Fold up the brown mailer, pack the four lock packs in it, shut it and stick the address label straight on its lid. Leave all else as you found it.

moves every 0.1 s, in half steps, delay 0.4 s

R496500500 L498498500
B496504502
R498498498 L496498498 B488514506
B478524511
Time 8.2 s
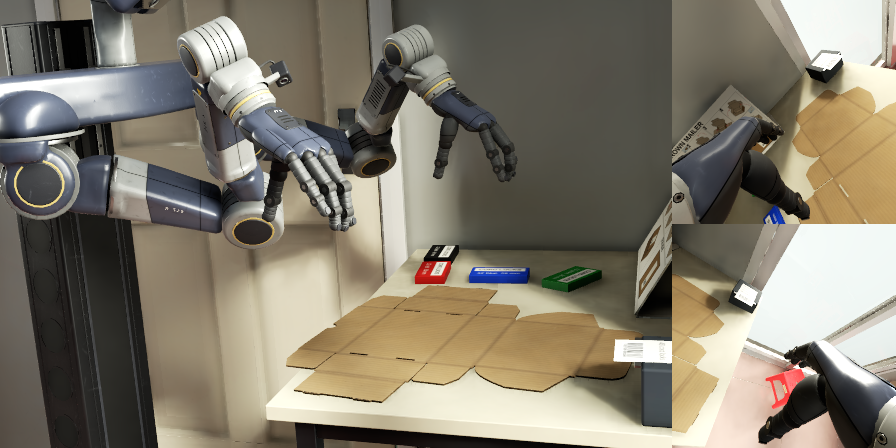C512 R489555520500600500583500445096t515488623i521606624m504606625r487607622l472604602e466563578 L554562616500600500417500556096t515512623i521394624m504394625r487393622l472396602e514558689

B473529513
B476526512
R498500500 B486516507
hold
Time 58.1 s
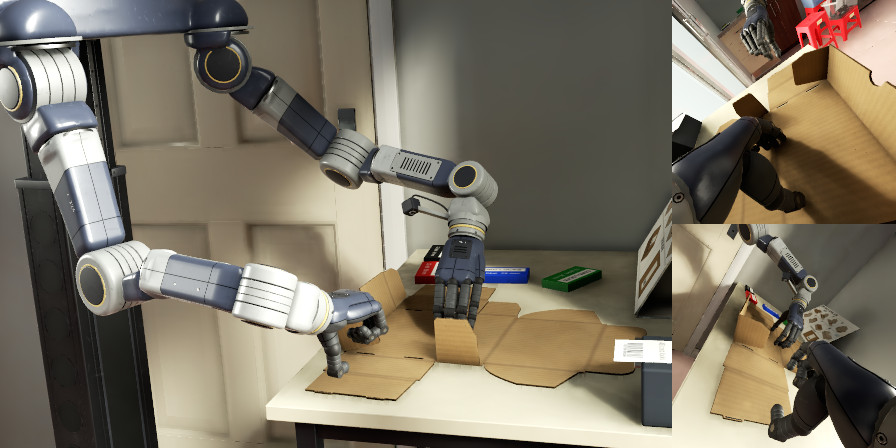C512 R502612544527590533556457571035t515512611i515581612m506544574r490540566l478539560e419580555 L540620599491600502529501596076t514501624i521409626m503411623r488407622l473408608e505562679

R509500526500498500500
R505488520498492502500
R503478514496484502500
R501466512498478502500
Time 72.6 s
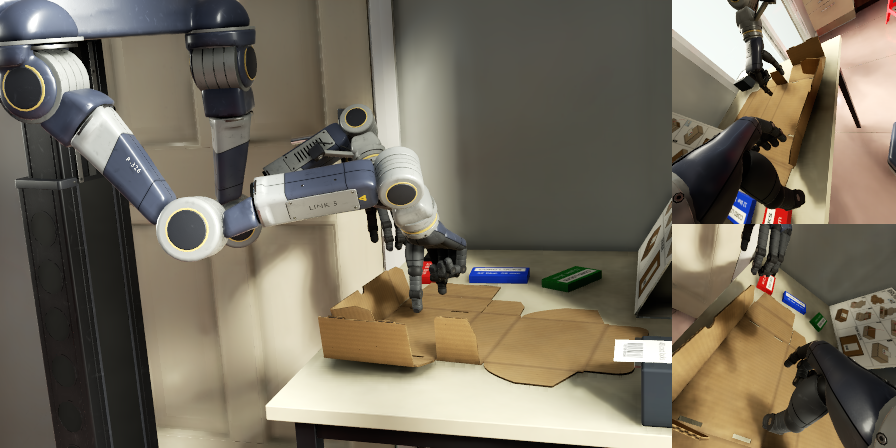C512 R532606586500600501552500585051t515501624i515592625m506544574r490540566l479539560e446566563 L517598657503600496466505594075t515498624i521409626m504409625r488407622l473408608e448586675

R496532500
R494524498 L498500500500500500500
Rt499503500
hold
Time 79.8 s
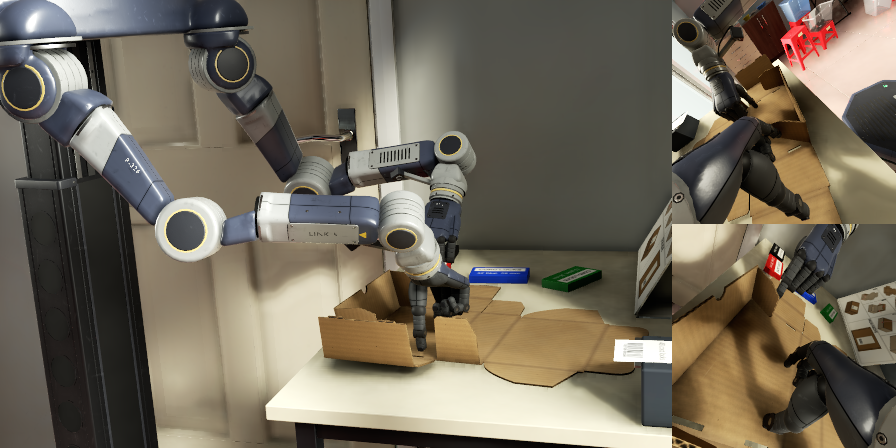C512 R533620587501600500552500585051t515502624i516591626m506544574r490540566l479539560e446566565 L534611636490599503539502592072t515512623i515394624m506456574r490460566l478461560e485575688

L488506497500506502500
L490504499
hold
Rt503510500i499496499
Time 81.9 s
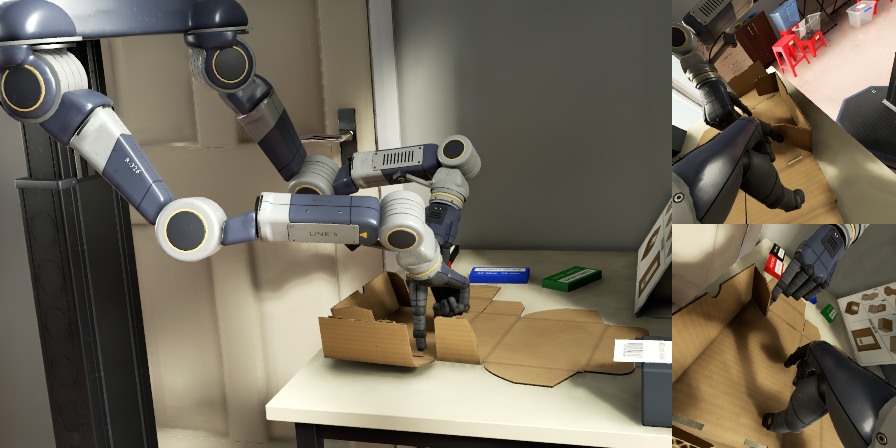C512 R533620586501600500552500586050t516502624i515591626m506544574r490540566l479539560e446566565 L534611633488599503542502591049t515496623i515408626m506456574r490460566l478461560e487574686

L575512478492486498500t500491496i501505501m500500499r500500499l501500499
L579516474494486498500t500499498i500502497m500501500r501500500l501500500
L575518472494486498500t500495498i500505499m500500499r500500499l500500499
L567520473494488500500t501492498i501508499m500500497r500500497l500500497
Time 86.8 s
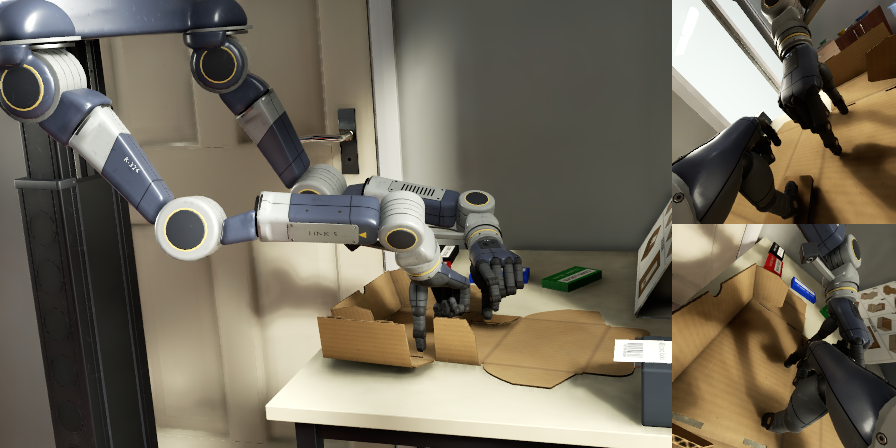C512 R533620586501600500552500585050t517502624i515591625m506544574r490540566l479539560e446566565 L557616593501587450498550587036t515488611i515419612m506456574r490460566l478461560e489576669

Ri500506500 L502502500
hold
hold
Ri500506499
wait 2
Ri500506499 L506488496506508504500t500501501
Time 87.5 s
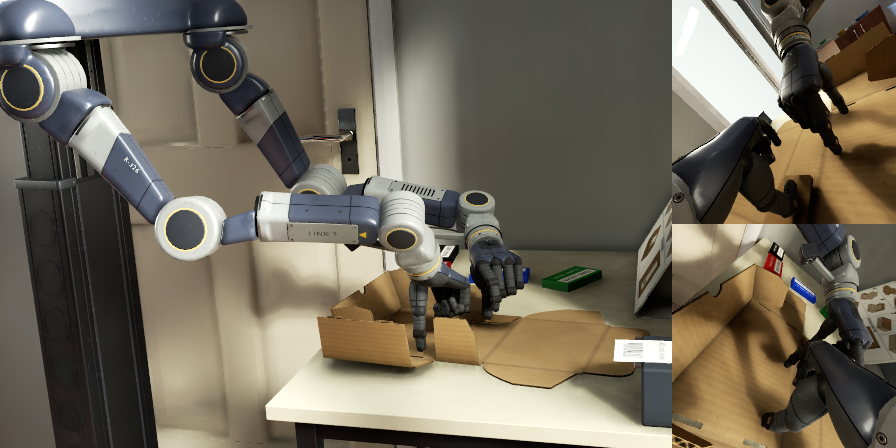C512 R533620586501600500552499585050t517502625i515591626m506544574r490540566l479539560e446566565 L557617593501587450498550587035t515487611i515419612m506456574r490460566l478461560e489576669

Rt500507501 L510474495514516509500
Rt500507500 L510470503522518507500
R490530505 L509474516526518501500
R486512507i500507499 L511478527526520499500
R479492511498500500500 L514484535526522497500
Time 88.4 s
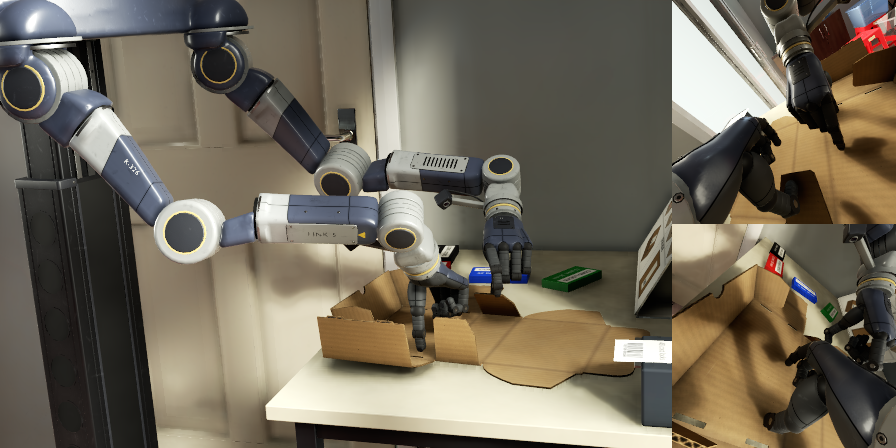C512 R532620586500600499552501585050t515505624i515597625m506544574r490540566l479539560e445567565 L560610598491596472514529595036t515488612i515419612m506456574r490460566l478461560e501567668

R481524511 L510482530518518495500
R494530502500500498500 L509486526516518497500
R496524498t499499500 L505492516512510499500
R494524496
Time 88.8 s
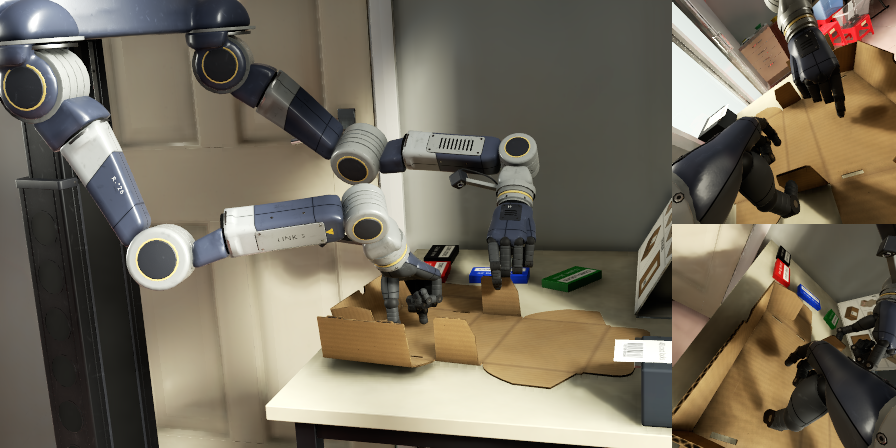C512 R523618592507600496555500584048t516505625i515593625m506544574r490540566l479539560e433576567 L563608607492599492530510595036t515488612i515419612m506456574r490460566l478461560e509558668

Rt498501500
hold
hold
hold
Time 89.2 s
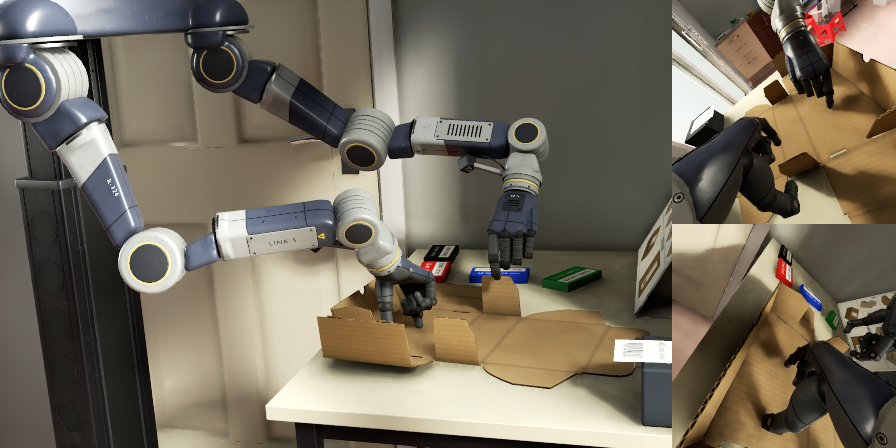C512 R522620593508600495555500583052t516501624i515592626m506544574r490540566l479539560e430577567 L565605612494600503539500592036t515488612i515419612m506456574r490460566l478461560e514551667

Rt497502500 L498500498
L496500498
hold
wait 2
Rt496503501 Li500499501m500500501
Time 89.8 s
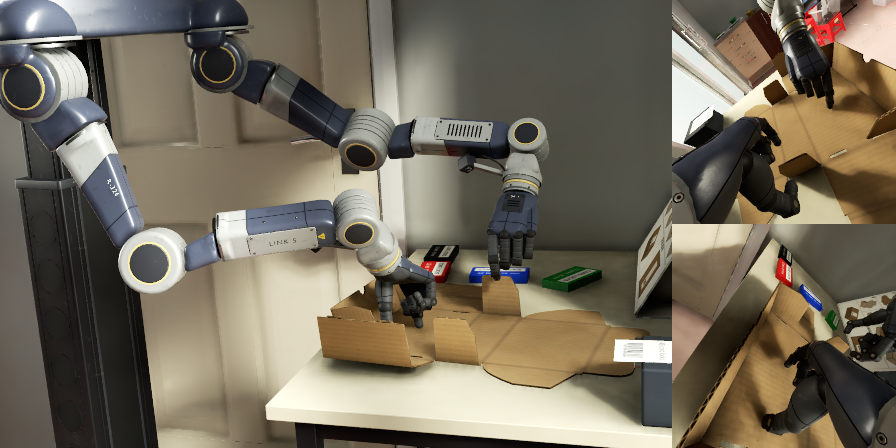C512 R522620593508600495555499583052t516501624i515592626m506544574r490540566l479539560e430578567 L564605612494600503539500592036t515488612i515419612m506456574r490460566l478461560e514551666

Lt501504506i501493508m499499512
Ri501500500 Lt503512511i503484512m499486535
R494524494500498502500i501500499 L500500498t498520511i505480510m499463547
Rt496503500 Lt498519506i507485504m501442538
Lt501513501i504495501m501450517
Rt495503500 Lt501505499i504497500m501472502
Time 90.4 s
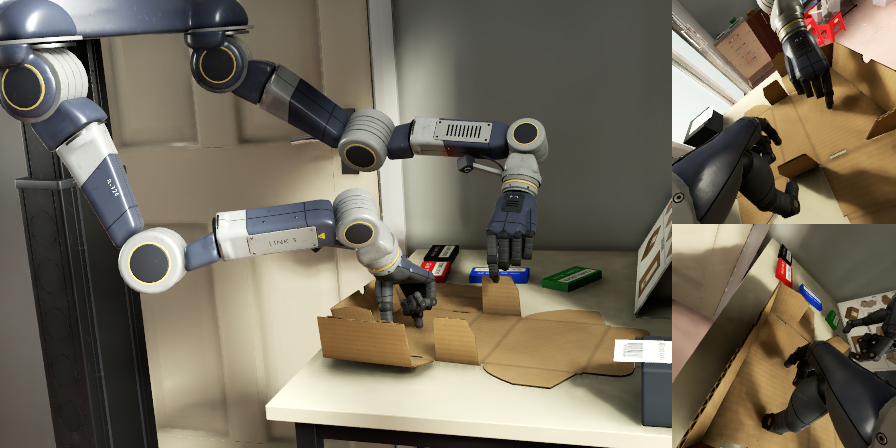C512 R522620593508600495555500583051t516501625i515592626m506544574r490540566l479539560e430577567 L564605612494600503539500592040t516490615i515414617m506457581r490460566l478461560e514552667

Ri501498501 Lm501489499
Rt495503500
R496526496 Lt499493501i500508501m500506500
R496530496i501498501 L500504498t499490501i500505501m500505500
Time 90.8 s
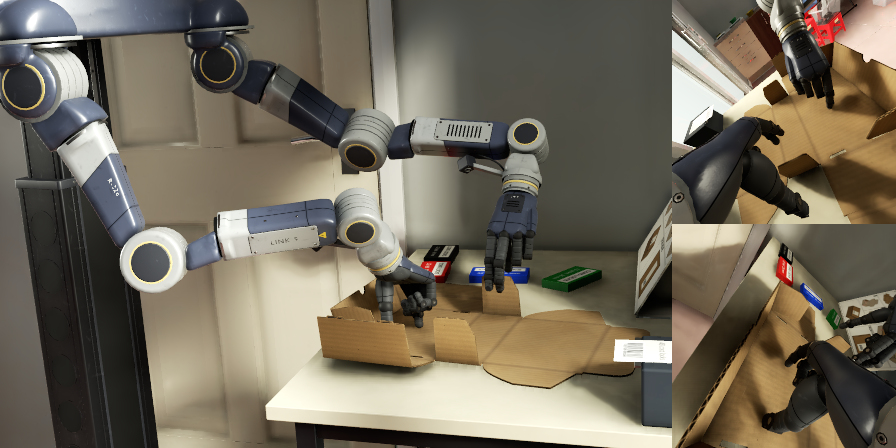C512 R522620593507600494555501583051t516502625i515593624m506544574r490540566l479539560e431577567 L564605612494600503539500592096t516511623i522396624m506400626r490460566l478461560e514552667

R494532494 L500506498i500507501m500505500
Rt494504500 L500506498t500494500i500505500m500505500
L500508500t500494500i500505500m500505500
Rt494504500 L500508500500502500500t500493500i500504500m500505500
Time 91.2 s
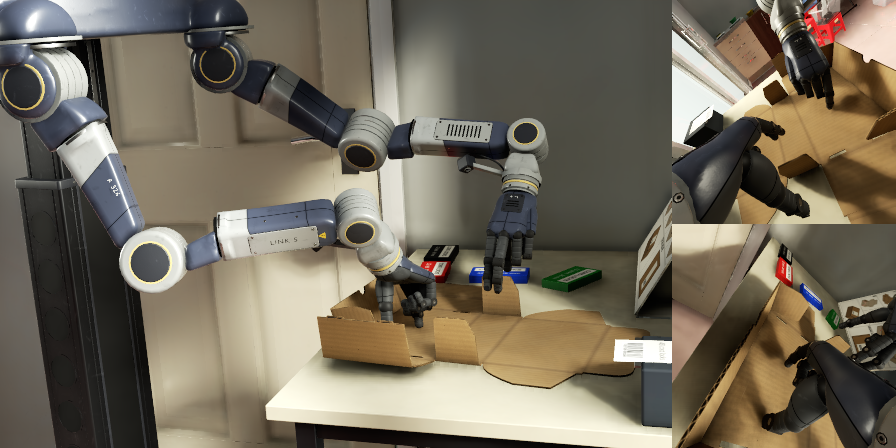C512 R522620593507600495556500583052t516501624i515592625m506544574r490540566l479539560e431577567 L564605612494600503539500592095t515508624i523399625m506398625r490460566l478461560e514552667

L500506498t500493500i500504500m500505500
Rt494505500 L500506498t500493500i500505500m500505500
L500508498t500494500m500505500
Ri501498501 L500508498t500495500i500504500m500505500
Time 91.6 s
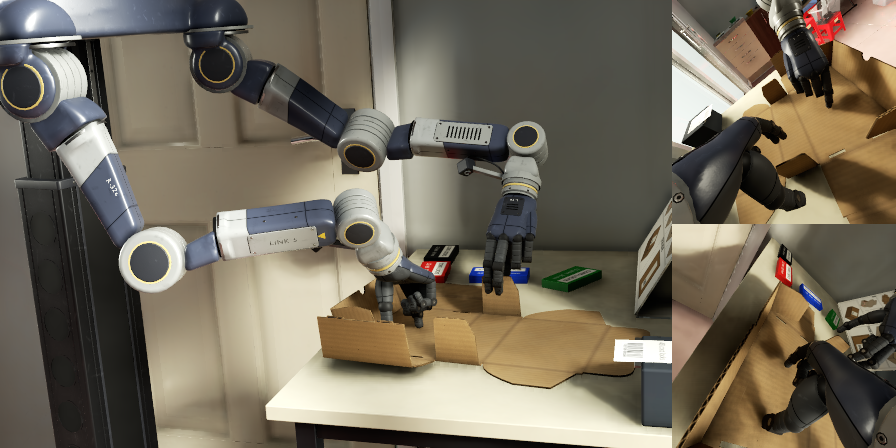C512 R522620593508600495556500583052t516501624i515592625m506544574r490540566l479539560e431577567 L564607612494600503539500592079t515499624i523405625m506404625r490460566l478461560e514552666

Rt493505500 Lt500495500i500505500m500505500
Lt500495500m500505500
Li500505500m500505500
Rt493506500 Lt500496500i500505500m500505500
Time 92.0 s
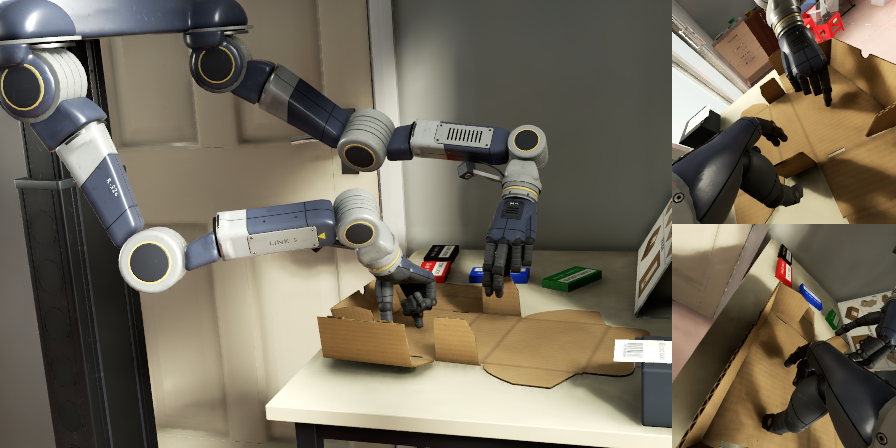C512 R522620593508600495556500583052t516501624i515592625m506544574r490540566l479539560e431577567 L564608612494600503540500592067t515492624i523410625m506409625r490460566l478461560e514552665

Lt500497500i500505500m500505500
Lt500497500i500505500m500505500
Lt500497500i500505500m500505500
Lt500497500i500505500m500505500
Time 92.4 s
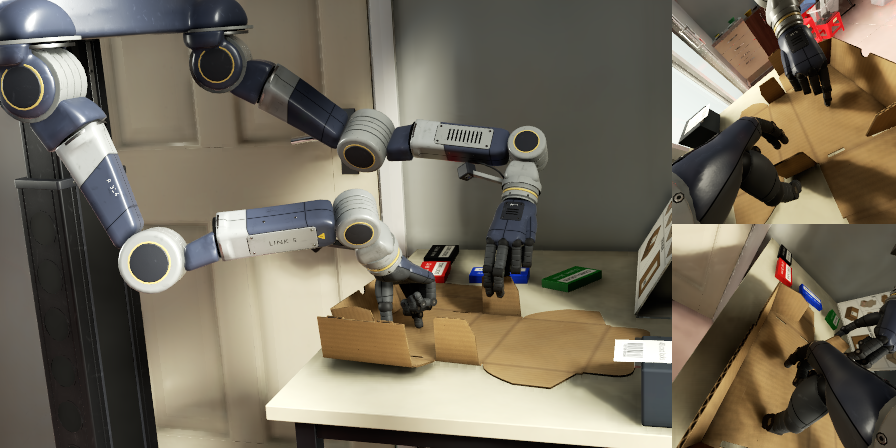C512 R522620593508600495556499583052t516501624i515592626m506544574r490540566l479539560e431577567 L564609612494600503540500592055t515486624i523416625m506416625r490460566l478461560e514552665

Lt500497500i500505500m500505500
Lt500497500i500505500m500505500
Lt500497500i500505500m500505500
Rt493506500 Lt500497500i500505500m500505500
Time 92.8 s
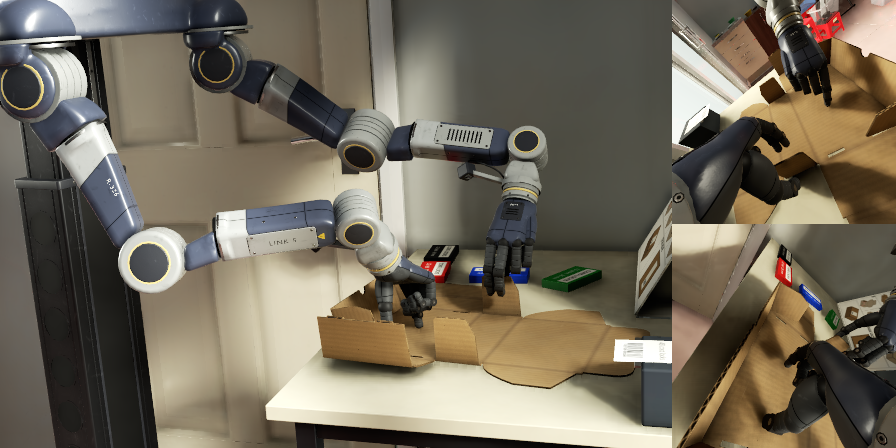C512 R522620593508600495556500583051t516501624i515592626m506544574r490540566l479539560e431577567 L564609612494600503540500592046t515482624i523422625m506422625r490460566l478461560e514552665

Lt500497500i500505500m500505500
Lt500497500i500505500m500505500
Lt500496500i500505500m500505500
Rt494507500i502498500 Lt500496500i500505500m500505500
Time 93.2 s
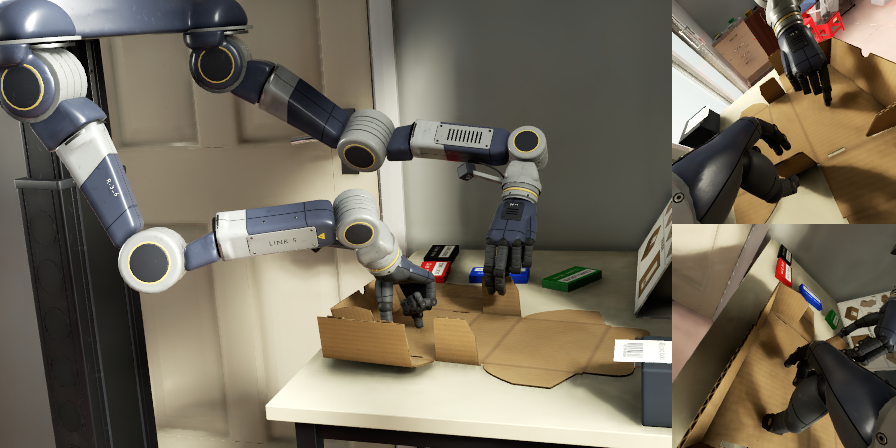C512 R522620593508600495556500583051t516501624i515592626m506544574r490540566l479539560e431577567 L564609612494600503540500592036t515479624i523428625m506428625r490460566l478461560e514552665

Lt500496500i500505500m500505500
Ri502497500 Lt500496500i500505500m500505500
Lt500496500i500505500m500505500
Lt500496500i500506500m500505500
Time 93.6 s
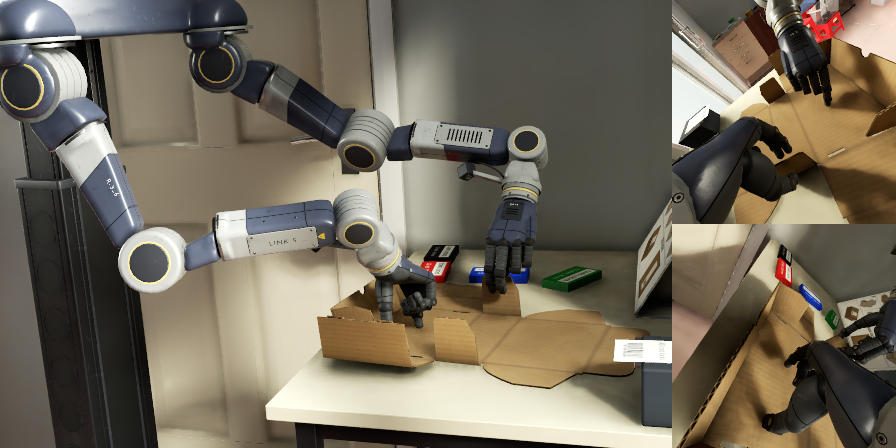C512 R522620593508600495556500583051t516501624i515592626m506544574r490540566l479539560e431577567 L564609612494600503540500592026t515475624i523434626m506434625r490460566l478461560e514552665

Lt500496500i500506500m500505500
Ri501497501 Lt500496500i500506500m500505500
Rt494507501 Lt500496500i500506500m500505500
Ri501496501 Lt500495500i500505500m500505500
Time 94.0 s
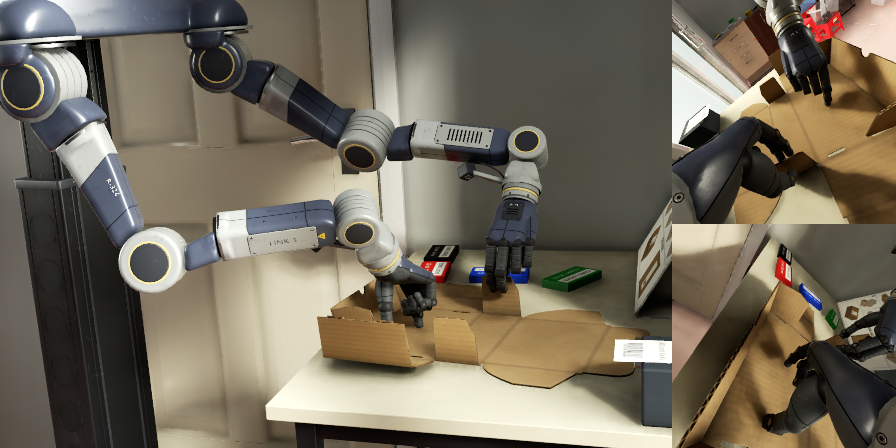C512 R522620593508600495556500583052t516501624i515592625m506544574r490540566l479539560e431577567 L564609612494600503540500592016t515471624i523440626m506440625r490460566l478461560e514552665

Rt495507501 Lt500495500m500504500
Lt500495500
Lt503479493i498492502m498508494
Lt504474489
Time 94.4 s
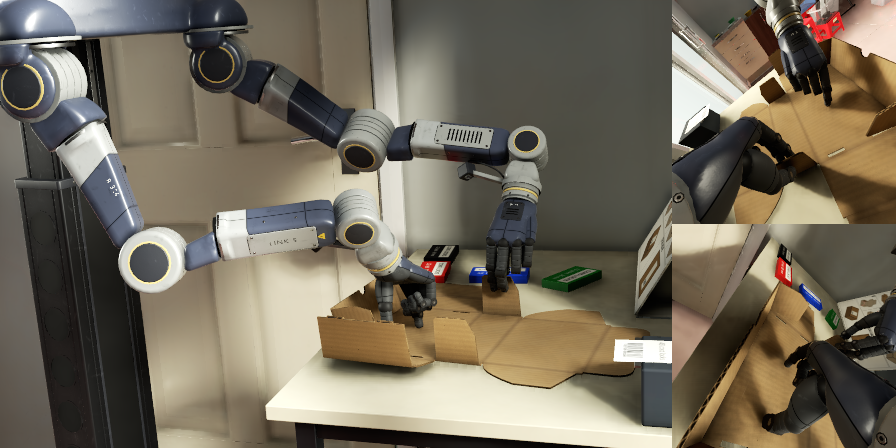C512 R522620593508600495556500583052t516501624i515592625m506544574r490540566l479539560e431577567 L564609612494600503540500592005t515466624i524447626m506446625r490460566l478461560e514552665

Rt495508500 Li498491502m499509494
Lt504481492i499492501m501513493
Rt496508500 Lt504483493i500497500m502515492
Li500499500
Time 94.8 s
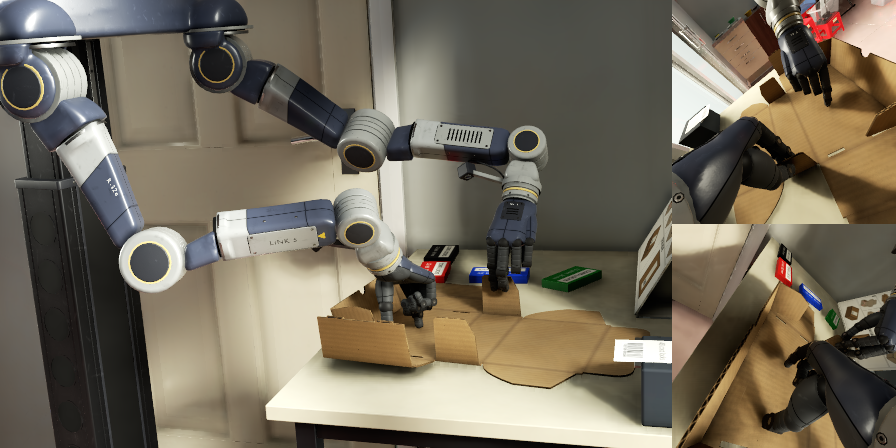C512 R522620593508600495556500583051t516501625i515592625m506544574r490540566l479539560e431577567 L564609612494600503540500592000t516461624i523445627m504447626r490460566l478461560e514552665

Li501498500
hold
hold
hold
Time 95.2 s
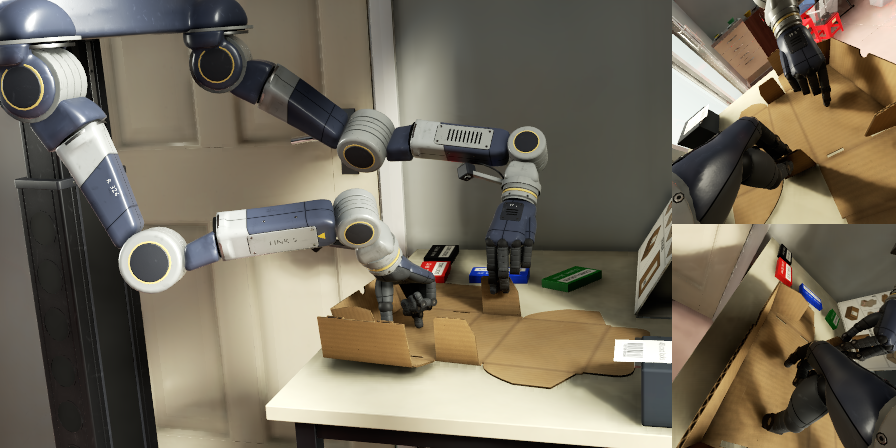C512 R522620593508600495556500583051t516501624i515592625m506544574r490540566l479539560e431577567 L564609612493600503540500592000t515458623i521441628m503444626r490460566l478461560e513552665

L498498500500498498500
Ri501496501 L494494502498500496500
L490492507498502494500
L484490509496502492500
Rt496508500 L479490511495502490500
Ri500495500 L475490513495504488500
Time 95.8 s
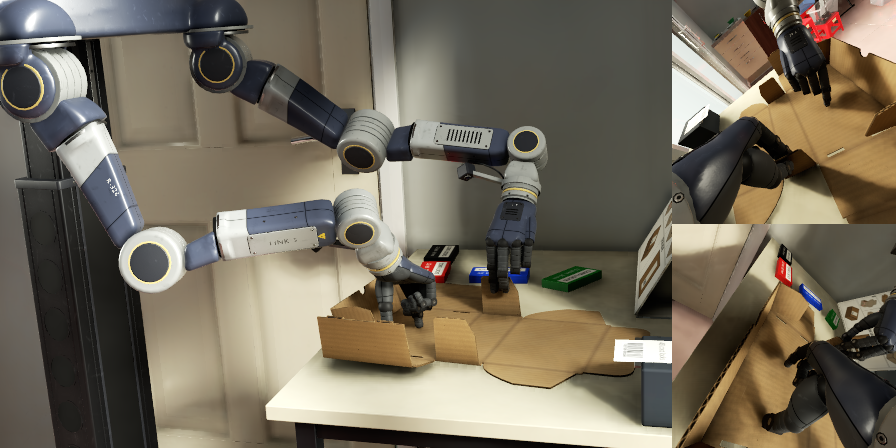C512 R522620593508600495556500583051t516501624i515592625m506544574r490540566l479539560e431577567 L564609612494600503540500592000t515458623i522442628m503444626r490460566l478461560e513552666

L469494514495504488500
L467496516493504488500
Rt497509501 L465500518493504488500
L465506518495504488500
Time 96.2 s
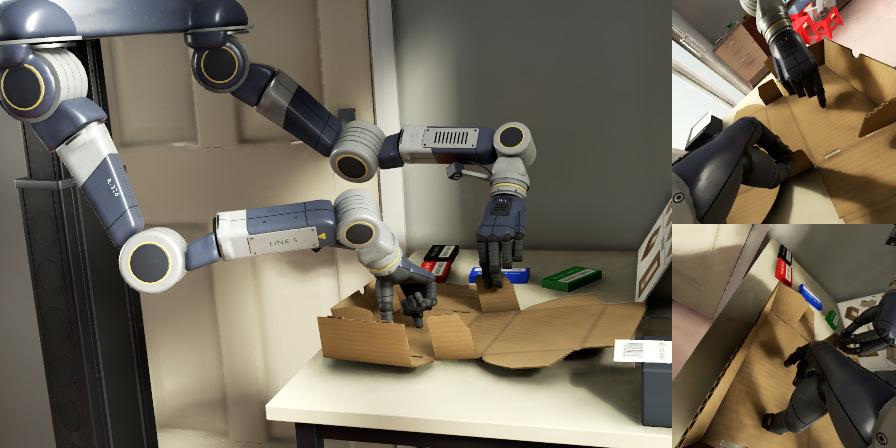C512 R522620593508600495555500583051t516501624i515592626m506544574r490540566l479539560e431577567 L561607614501600500542500591000t515457623i522442628m503444626r490460566l478461560e509558672

L467512516495502488500
L469516516495500490500e453532522
L471518514496500492500
L473522513498500494500
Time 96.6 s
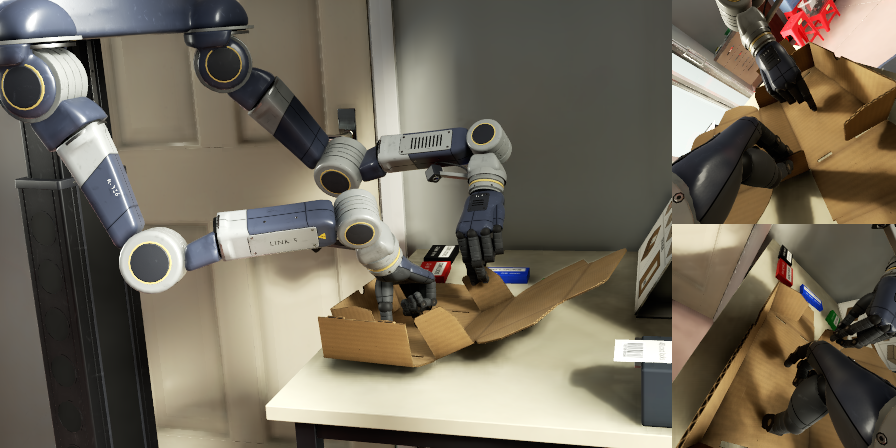C512 R522620593508600495555500584052t516501624i516592625m506544574r490540566l479539560e431577567 L555606617512599494545500589000t515457623i522442628m503445625r490460566l478461560e500566679

Ri500494501 L477526511500500498500
L482526509
Rt498509501 L488524509
L492522506
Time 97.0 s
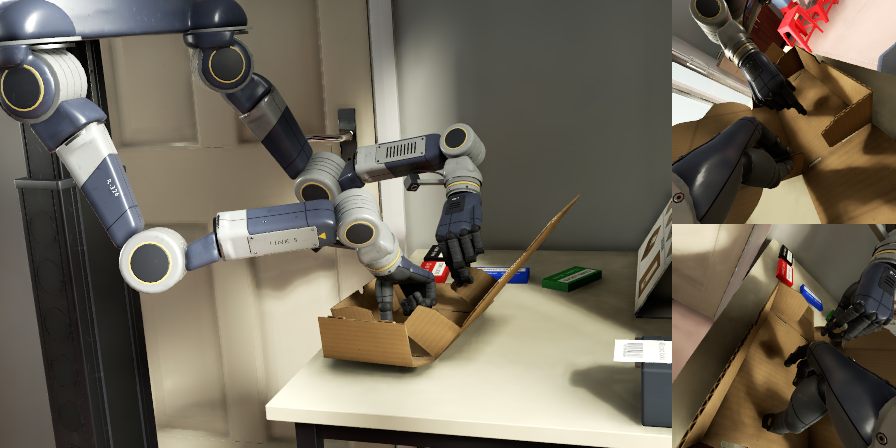C512 R522620593508600495555500584051t516501624i515592625m506544574r490540566l479539560e431577567 L549607619521597489546500589000t515457623i522442628m503445625r490460566l478461560e490573683

L496524504
L500526502
Ri500493501 L502528502i500500501
Rt499508501 L504528502
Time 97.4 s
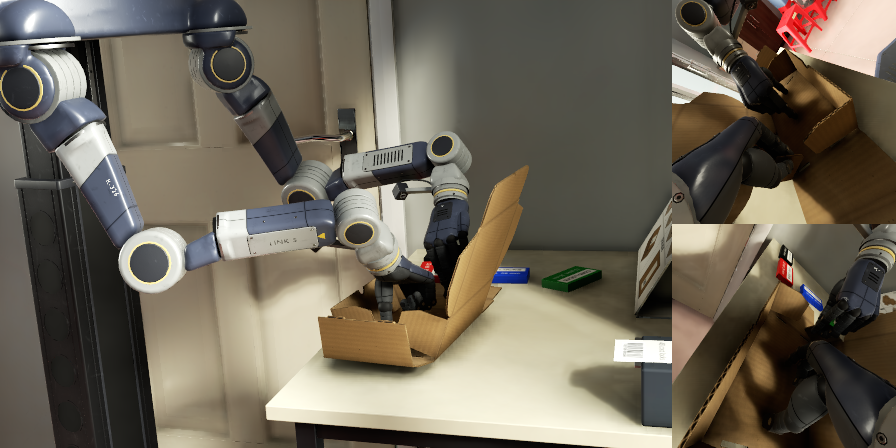C512 R522620593508600495555500584051t516502624i515593625m506544574r490540566l479539560e431577567 L545610621523597488546500589000t516457623i522441628m503445625r490460566l478461560e484576684

L506528502i500501500
Ri500492501 L508526502t500487494
Lt499488495
Rt500508500 Lt497489495
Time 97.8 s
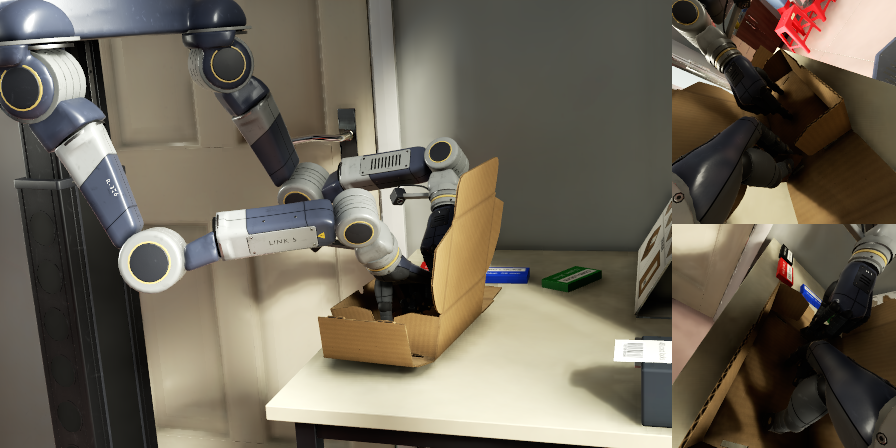C512 R522620593508600495555500583051t515502625i515593625m506544574r490540566l479539560e431577567 L544613622522597488546500589000t518455622i522440628m503445625r490460566l478461560e483577683

hold
Ri501492501
R498524494
R498486494 L508514502
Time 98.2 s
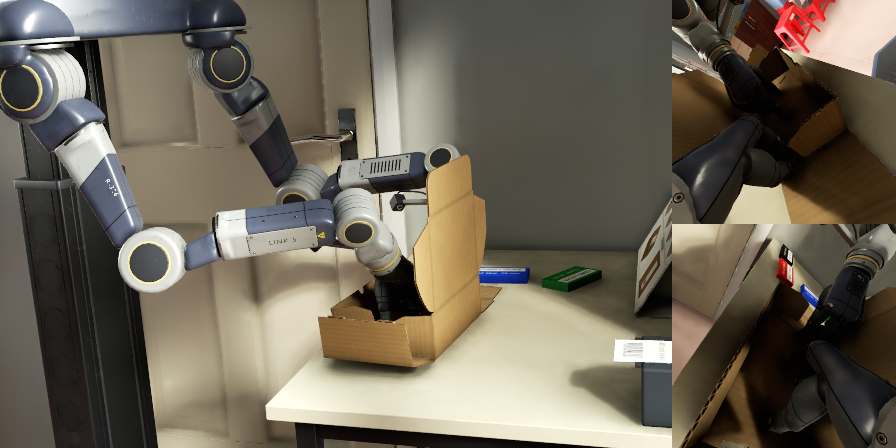C512 R522620593508600495555500584051t515502625i514592625m506544574r490540566l479539560e431577567 L543615622522597488547500588000t520454622i522439628m503445625r490460566l478461560e482578683

R498442496i501491501 L504514500
R498404498t500498500i501500500 L498512500
R488400499500502500500t500493500i500505499 L494512502
R464424498502504502500i500506499
R440454495504508502500
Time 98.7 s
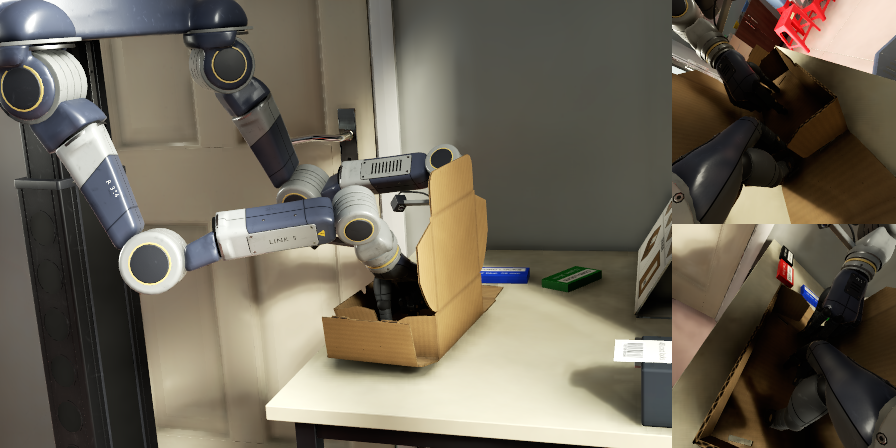C512 R521617593507600495555501584041t515509625i515586626m506544574r490540566l479539560e431578567 L544616621522597488546500589000t519454622i522439628m503446624r490460565l478461560e482578683

R411482493506512504500i500502500
R393500491508512506500
R387508492508512506500
R393514489506514506500
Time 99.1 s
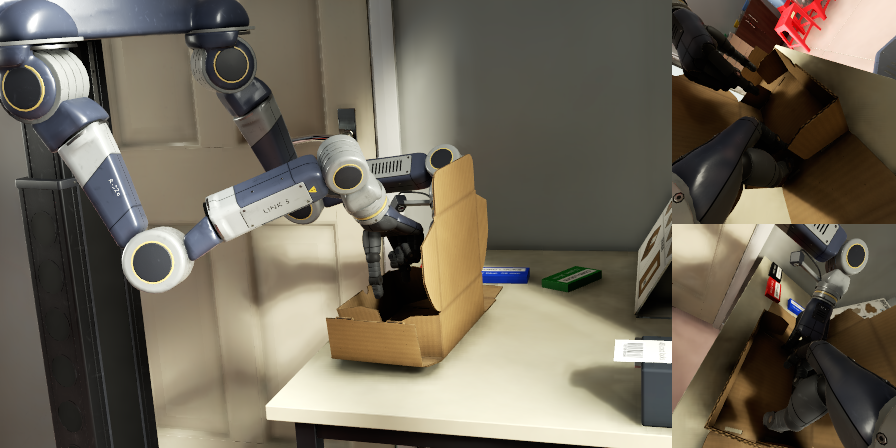C512 R516598592507600496557500582049t515503625i515590626m506544574r490540566l479539560e432577566 L544616621523597488546500589000t519454622i522439628m503446624r490460566l478461560e482578683

R421532484504510504500
R455550478502506504500
R489548475 L496512502
R517536473
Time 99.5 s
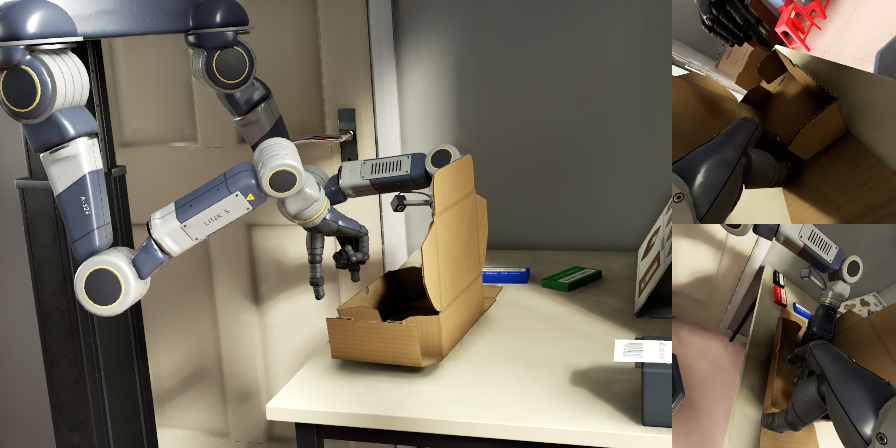C512 R493598590504600501565496576050t515502625i515591626m506544574r490540566l479539560e414584569 L544616621523597488546500589000t519454622i522439628m503446624r490460566l478461560e482578683

R535518474
R539500478
R519470489
R500444496502498498500i499501500
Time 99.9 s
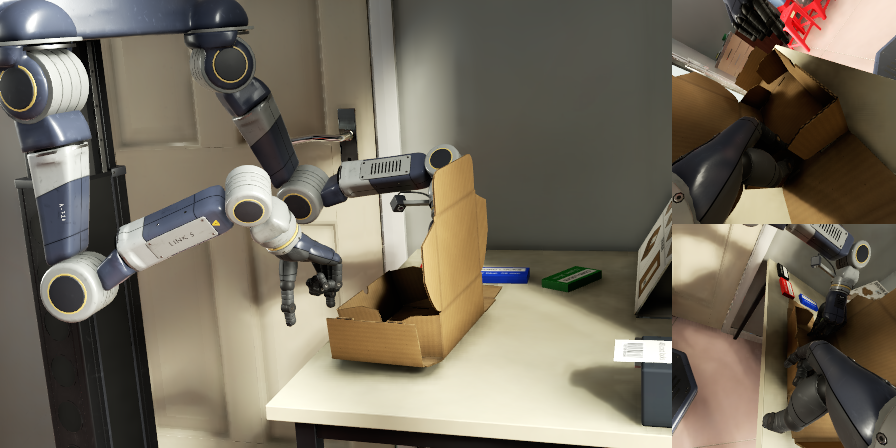C512 R486607586502600503568497573050t515502625i515591626m506544574r490540566l479539560e400587573 L544616621523597488546500589000t519454622i522439628m503446624r490460566l478461560e482578683

R503438482506492494500
R516446461510488491500
R531456440516482491500
R540464426519478489500
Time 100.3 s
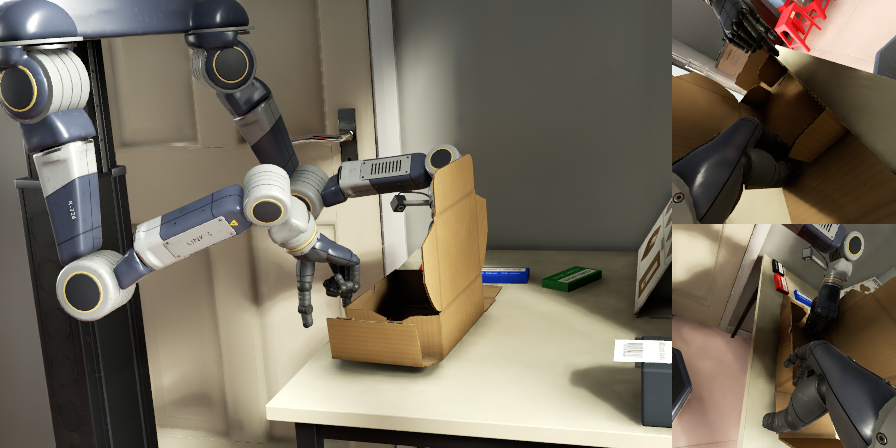C512 R492604582502600503568497574050t515502625i516591626m506544574r490540566l479539560e407586570 L544616621523597488546500589000t519454622i522439628m503446624r490460566l478461560e482578683

R542466420519476487500
R538468426517478487500
R524480457512488491500
R507494488
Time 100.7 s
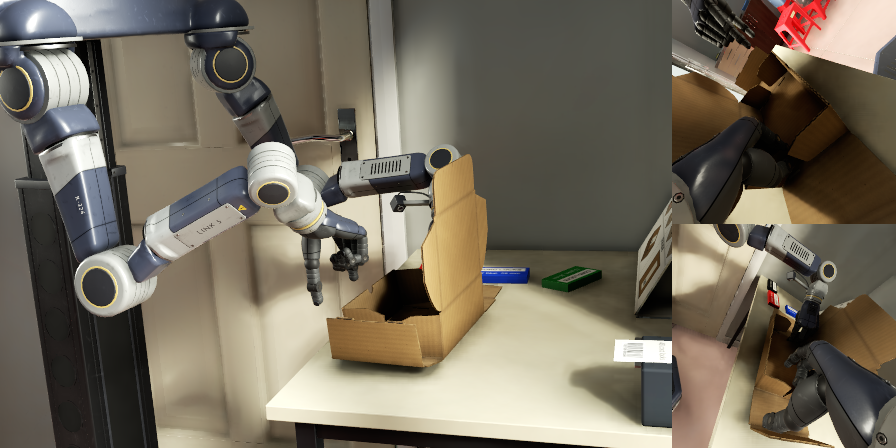C512 R497592572508599513558485580051t515502625i515592626m506544574r490540566l479539560e416583565 L544616621523597488546500589000t519454622i522439628m503446624r490460566l478461560e482578683

hold
hold
hold
hold
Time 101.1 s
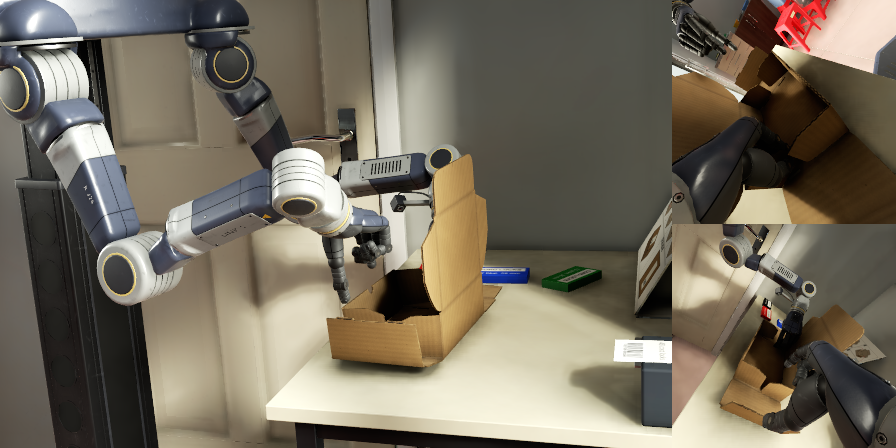C512 R504587560513596525546472584051t515502625i515592626m506544574r490540566l479539560e427577555 L544616621523597488546500589000t519454622i522439628m503446624r490460565l478461560e481578683

R498500502
hold
R498500502
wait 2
Rt500499500i501500500
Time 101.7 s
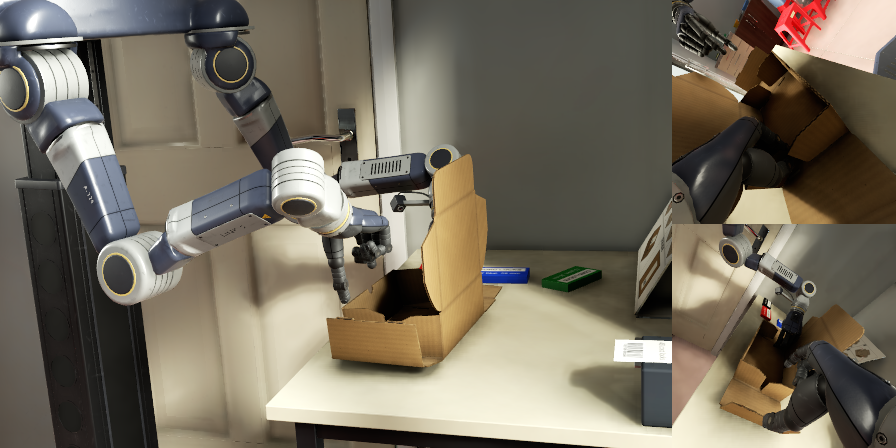C512 R504587560513596524547472584051t515502625i515592626m506544574r490540566l479539560e427577555 L544616621523597488546500589000t519454622i522439628m503446624r490460566l478461560e481578683

Rt500496500i502504500m500501511r500499505l500500501
Rt500491500i504509500m499509532r499501524l501498514
Rt500488499i505510499m498538547r497526550l499510538
Rt500490498i504509498m498559538r497557550l494542547
Rm499553519r499558531l491562530
Rm500526503r500540507l494552507
Rm500511500r500520498l499527495
